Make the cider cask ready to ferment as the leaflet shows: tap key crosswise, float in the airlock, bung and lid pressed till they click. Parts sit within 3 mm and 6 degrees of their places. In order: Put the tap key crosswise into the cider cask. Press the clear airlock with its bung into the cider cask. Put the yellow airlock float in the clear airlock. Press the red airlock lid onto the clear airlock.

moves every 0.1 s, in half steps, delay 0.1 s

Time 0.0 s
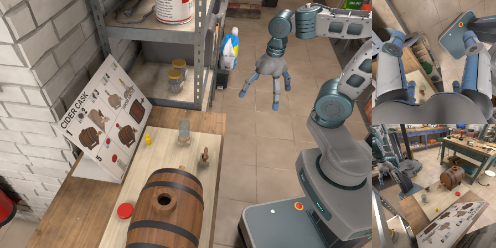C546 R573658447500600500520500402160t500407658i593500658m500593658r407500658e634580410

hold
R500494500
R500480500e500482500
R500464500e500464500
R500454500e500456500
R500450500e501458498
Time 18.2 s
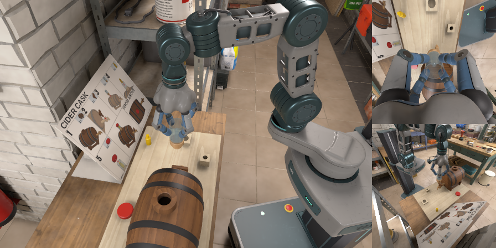C546 R491637378500600500558500418037t500473656i528500657m500529657r472500657e561566393

R489450405
R490452404
R489454401
R488462400
R488472400e459516441
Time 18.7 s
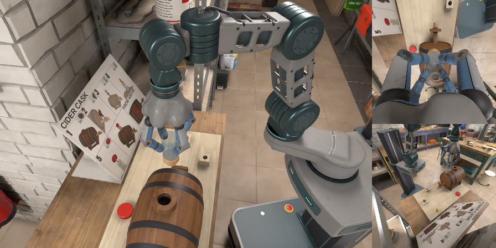C546 R488623352500600500558500418037t500473656i528500657m500529657r472500657e554567380

R490488408e462520448
R493502422e470518455
R496508443t500527485m500456470
R496506462
R497504482
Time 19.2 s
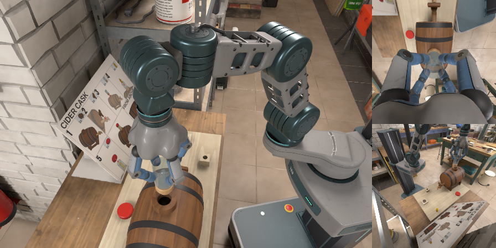C546 R486621330500600500558500418037t500473656i528500657m500529657r472500657e546571367

R499502490
hold
R499500497
R498500499
hold
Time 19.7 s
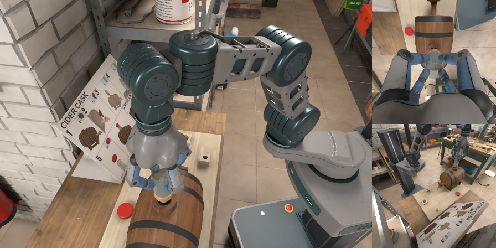C546 R486621326500600500558500418037t500473656i528500657m500529657r472500657e545572365

hold
hold
R500504500
R503508499
R503510499
R500510500
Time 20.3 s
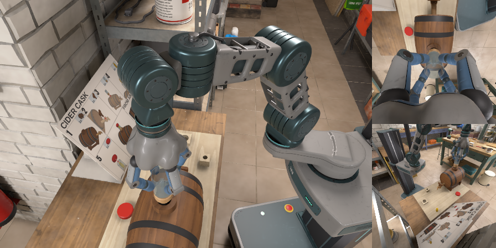C546 R486623326500600500558500418037t500473656i528500657m500529657r472500657e545572365

R500512500
R499512502
R499510502
R499510502
R499512502
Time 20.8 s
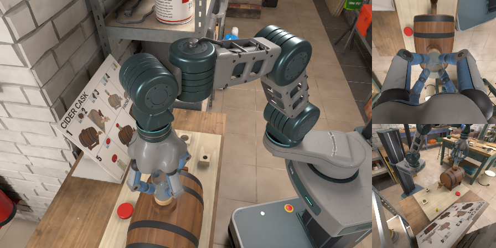C546 R485626326500600500558500418037t500473656i528500657m500529657r472500657e545572365

R499512502
R499512502e496504510
R500512500e494508510
R500516500
R500520500t500527486i457501470r543501470e495512508
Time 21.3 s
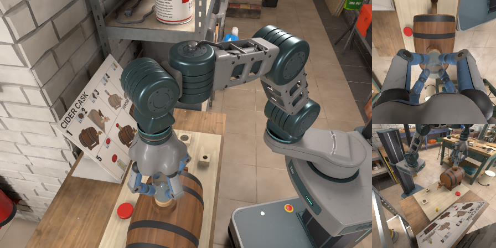C546 R485627327499600500558500418037t500472656i528500657m500529656r472500657e545573367

R500524500e494512510
R497518501t500529484i457500471m500457471r543500471
R500512500
R500508500
R500504500
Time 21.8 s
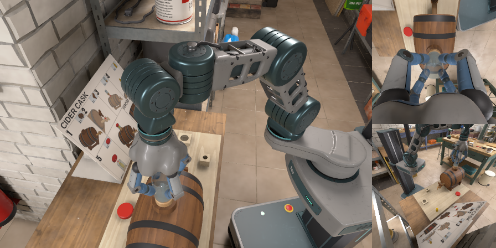C546 R485628327499600500558500418037t500472656i528500656m500529656r472500657e544574368

R500498500
R500496500
hold
Re509474489
Re509474489
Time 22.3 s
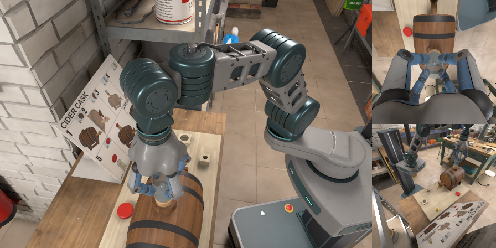C546 R485627327500600500558500418037t500472656i528500657m500529656r472500657e544574367

Re509474489
hold
hold
hold
R500498500t500515493i476500488m500476488r524500488e506492494
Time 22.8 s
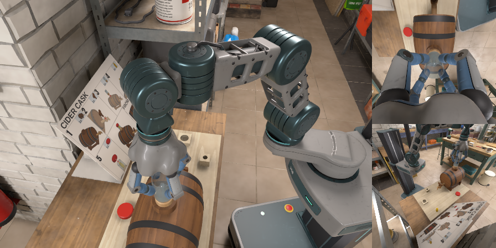C546 R485627327500600500558500418037t500472656i528500657m500529656r472500657e545572366

R500500500t500499500i501500500m500499500r501500500e507488493
Rt500498500i502500500m500502500r498500500
R502496501t500496500i503500500m500504500r496500500
R502480501t500493500i507500500m500507500r492500500
R502462501t500492501i508500500m500508500r492500500
